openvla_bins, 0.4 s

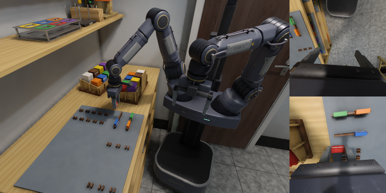R -164 41 922, -4 82 57, -20 55 -81, 41. L 176 41 638, -4 82 57, 90 28 -34, 110. Base. Camera 655, 5 -82 -57

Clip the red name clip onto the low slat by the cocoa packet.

82 80 162 128 133 132 82 128 128 128 128 128 128 255 128 128 128
